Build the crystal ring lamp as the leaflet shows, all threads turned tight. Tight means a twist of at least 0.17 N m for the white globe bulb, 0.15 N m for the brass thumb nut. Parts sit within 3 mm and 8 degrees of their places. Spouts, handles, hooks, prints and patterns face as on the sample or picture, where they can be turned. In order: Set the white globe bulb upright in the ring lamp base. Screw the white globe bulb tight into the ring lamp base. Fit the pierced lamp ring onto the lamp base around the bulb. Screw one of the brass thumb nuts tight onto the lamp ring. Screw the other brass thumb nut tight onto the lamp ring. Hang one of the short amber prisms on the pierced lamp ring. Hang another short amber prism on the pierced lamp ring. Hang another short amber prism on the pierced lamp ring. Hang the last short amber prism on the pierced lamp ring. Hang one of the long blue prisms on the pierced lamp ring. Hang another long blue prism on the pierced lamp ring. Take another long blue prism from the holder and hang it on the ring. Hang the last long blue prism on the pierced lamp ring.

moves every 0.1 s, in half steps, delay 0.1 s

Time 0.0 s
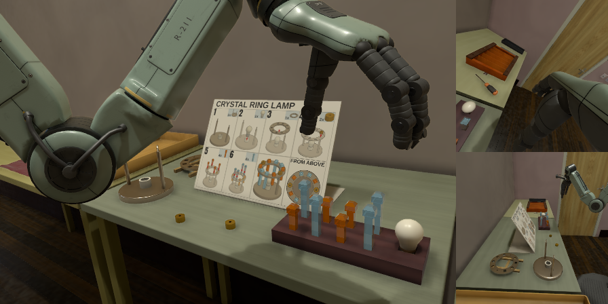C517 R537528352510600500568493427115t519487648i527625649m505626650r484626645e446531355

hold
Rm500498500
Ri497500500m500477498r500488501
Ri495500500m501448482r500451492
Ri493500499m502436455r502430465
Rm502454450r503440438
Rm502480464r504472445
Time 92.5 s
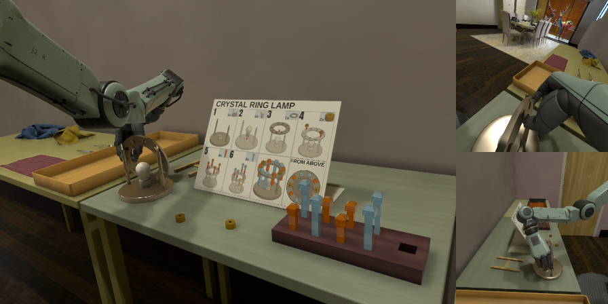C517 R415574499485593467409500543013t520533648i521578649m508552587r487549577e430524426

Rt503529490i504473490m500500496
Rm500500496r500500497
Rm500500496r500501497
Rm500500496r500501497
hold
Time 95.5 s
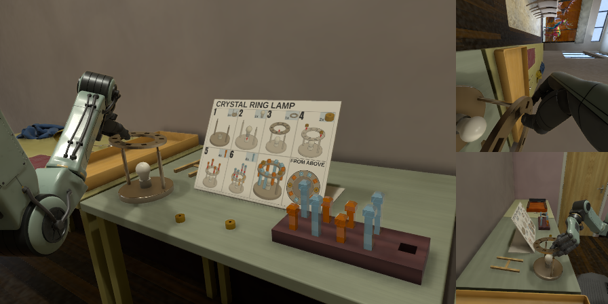C517 R412555494533561572410497544013t524534648i522578649m508554576r487551567e411563372

R496500493511500495500
hold
R499500499
hold
hold
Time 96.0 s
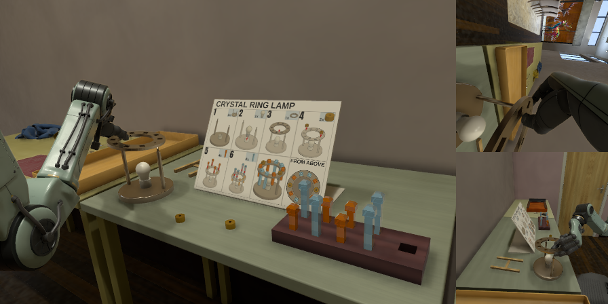C517 R412555493535555576410497544013t523534648i522578649m508554576r487551567e410565366

Rt498529490
hold
hold
hold
hold
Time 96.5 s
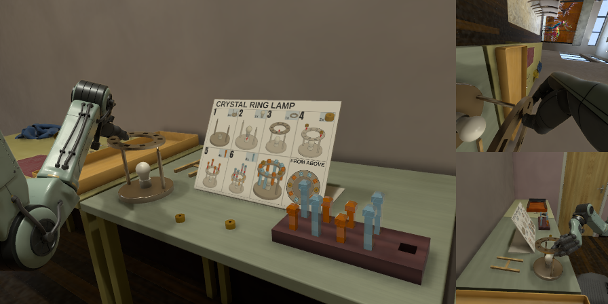C517 R412555493535555576410497544013t523534648i522578649m508554576r487551567e410565366

R500500500
hold
hold
hold
R499504499499500493500
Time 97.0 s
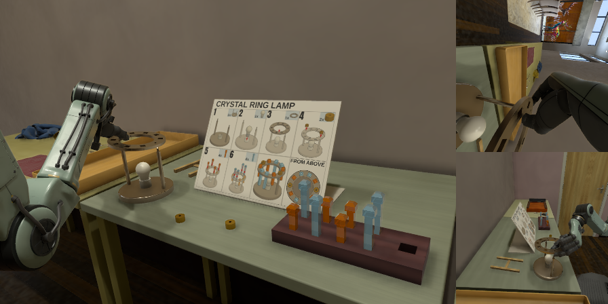C517 R412556493535555576410497544013t523534648i522578649m508554576r487551567e410565366

R499508499497498491500
R500512500496498490500
R501512501497498489500
R499510501497498489500
R497508500497498491500
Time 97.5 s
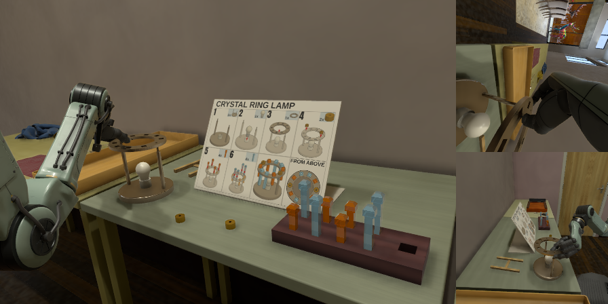C517 R412559493538554575410505543013t523534648i522578649m508554576r487551567e409565366

hold
hold
R501498499499500499500t497529489
hold
hold
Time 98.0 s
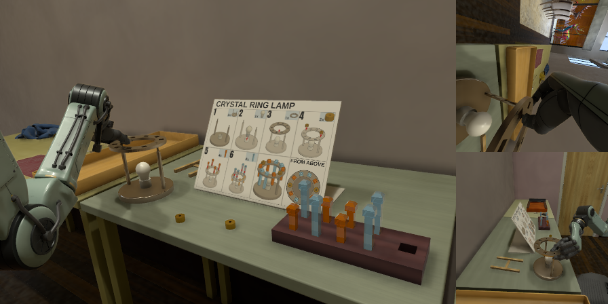C517 R412559493539553575409508542013t523534648i522578649m508554576r487551567e409565366

R500502500502500496500
R500504500503500494500
R499506499502500496500
R499506499499500496500
R499508499
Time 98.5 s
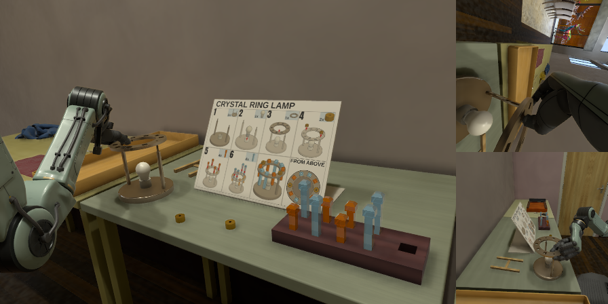C517 R412561493541552575410510542013t521534648i522578649m508554576r487551567e409565365

R500508500
R500508500
R499504499
R499502499
hold
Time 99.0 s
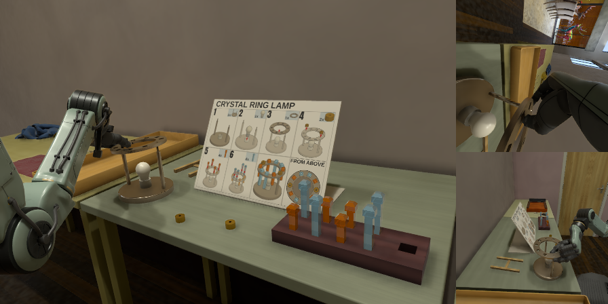C517 R412563493541552575410511542013t520534648i522578649m508554576r487551567e409565364

hold
Rt501529490
hold
hold
R500496500501500499500
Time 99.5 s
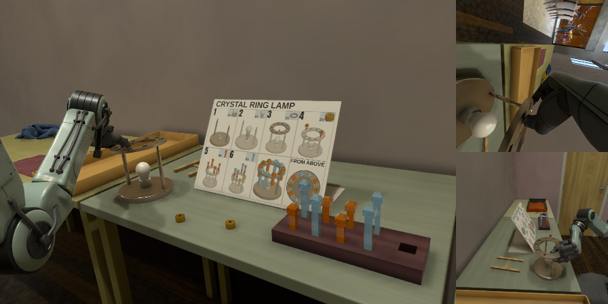C517 R412563493541552575410511542013t520534648i522578649m508554576r487551567e409565364

R500494500
R500492500501500499500
R500492500
R499494499501502499500
R499496499
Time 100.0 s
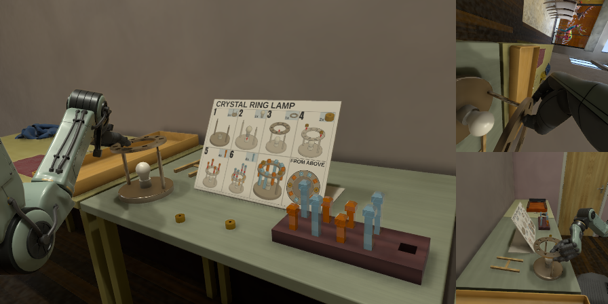C517 R412561493541550576410510542013t521534648i522578649m508554576r487551567e409565364

hold
R501498499
hold
R500498500
hold
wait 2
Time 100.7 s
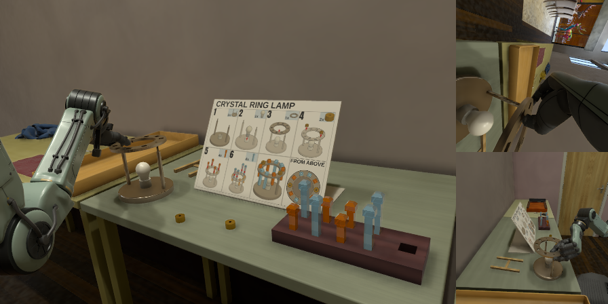C517 R412561493542550576410510543013t521534648i522578649m508554576r487551567e409565364

R501498499500500500500
R501498499501502501500
R500500500501502501500
R499500499501500504500
hold
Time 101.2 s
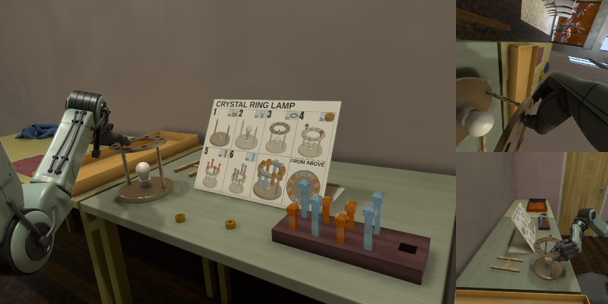C517 R412561493541550576410508544013t521534648i522578649m508554576r487551567e409565363

R501500499501500501500
R501502499
R501506499
hold
hold
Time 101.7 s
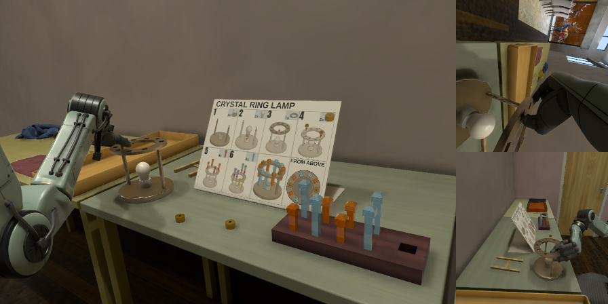C517 R412562493540550576410506544013t521534648i522578649m508554576r487551567e409565362

hold
R499502499
R499506499
R500508500
R500508500
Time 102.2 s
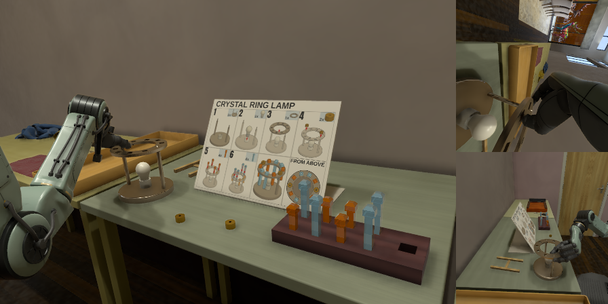C517 R412563493540550576410506544013t521534648i522578649m508554576r487551567e408565362

R500506500499500499500
R499504499
hold
hold
hold
R500500500t499515496i501486496
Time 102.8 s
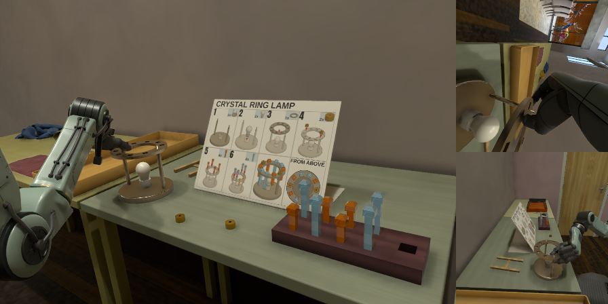C517 R412565493540550576410506544013t521534648i522578649m508554576r487551567e408565361

Rt501500500i500499500
R500500500t500499500i500501500
hold
Rt499500500i500501500
Rt499500500
Rt499497500i500503500
Rt500497499
hold
Rt499498500i499501500m500499506r500498505
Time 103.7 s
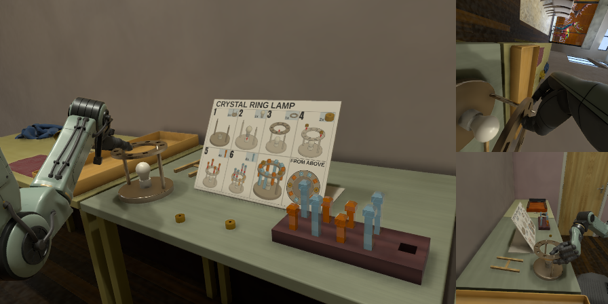C517 R412565493541550576410507544019t521530649i521582650m508554576r487551567e408565361

Rm500500507r500498506
Rm500500507r500499506
Ri499501500m500500507r500499507
Rt499500500m500498505r500499506
Rm500499504r500499505
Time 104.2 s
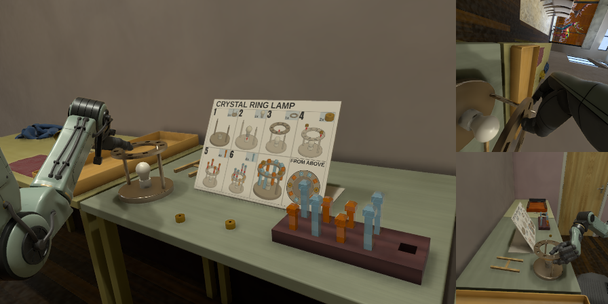C517 R412565493541550576410507544022t520527648i520584649m508553585r487549574e408565361

hold
Rm500500502
R501490499
R501474499
R500462500
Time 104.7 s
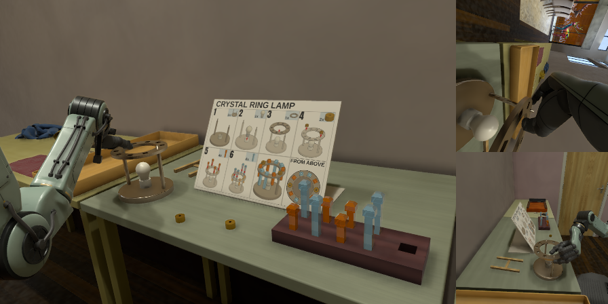C517 R412563493541550576410507543022t520527648i520584649m508552589r487548579e408565361

R500460500
R500472500
R500486500
R500498500
hold
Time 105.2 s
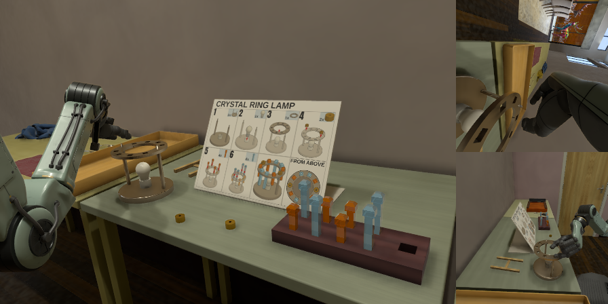C517 R412556493541550576410507544022t519527648i520584649m508552589r487548579e409565365

hold
B497500500
R500500500 B487500500
B474500500
B462500499
B454500499
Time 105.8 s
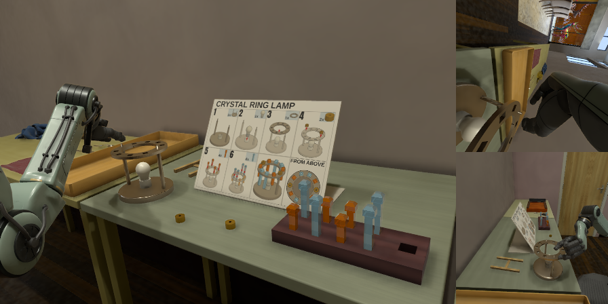C517 R406557489540551576410507543022t519527648i520584649m508552589r487548579e404565362

B449500499
B450500500
B454500500
B462500500
B473500499
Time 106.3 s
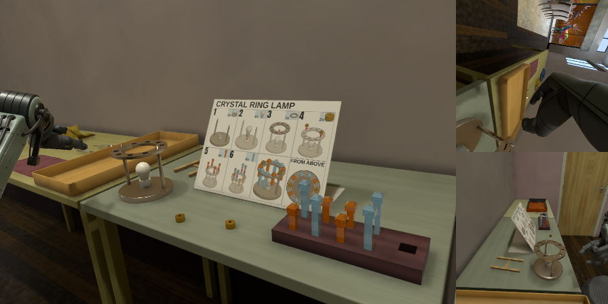C517 R386556473541550576410507544022t519527648i520584649m508552589r487548579e383565345

B486500500
hold
hold
hold
hold
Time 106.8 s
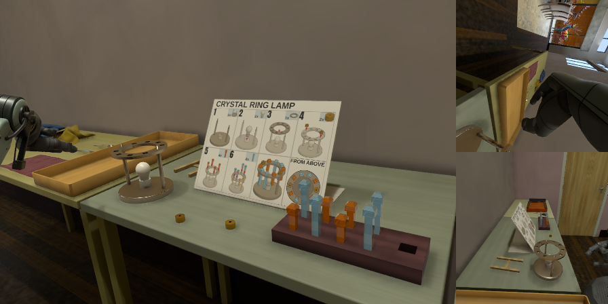C517 R381556469541550576410507544022t519527648i520584649m508552589r487548579e377565341

R500498497
R514504495494504503500
R531510489490508507500
R550514483484512510500
R563516476480516514500
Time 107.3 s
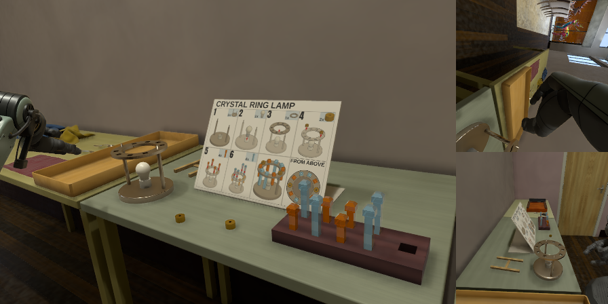C517 R385558467542556572412506547022t519527648i520584649m508552589r487548579e378565341

R571518473478518515500
R577522473477518517500
R578522472476520518500
R578522472476520518500
R577522473477520519500
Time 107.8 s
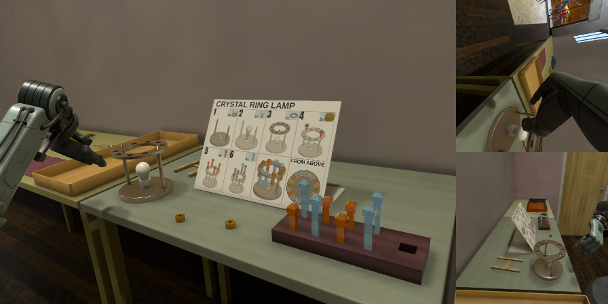C517 R404564459542574552419504559022t519527648i520584649m508552589r487548579e383563346

R578522472478520521500
R578522472480518519500
R578522472480518519500
R578522472481520521500
R581522472483520522500
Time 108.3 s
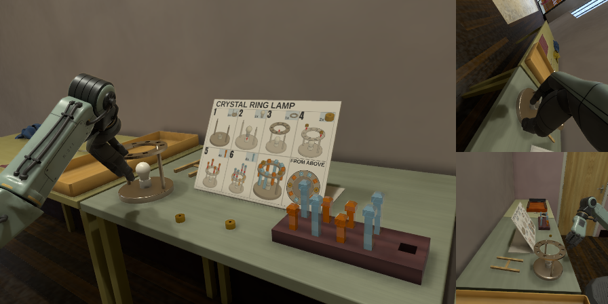C517 R428572449532591527432502573022t519527648i520584649m508552589r487548579e393560352

R580524471483518522500
R580524471483518522500
R581524472484520524500
R578526472485520525500
R574534473488518522500
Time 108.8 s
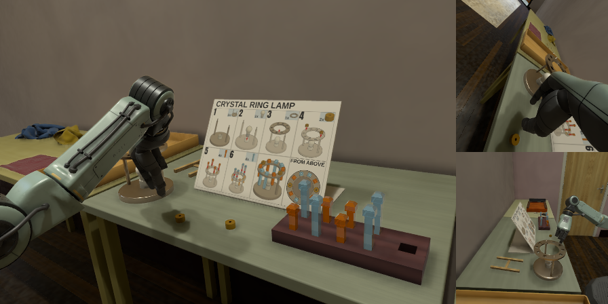C517 R450579440512599507446500584022t519527648i520584649m508552589r487548579e407555356

R564540477490514518500
R538540485493508510500
R514536495497504503500
R501522499
hold
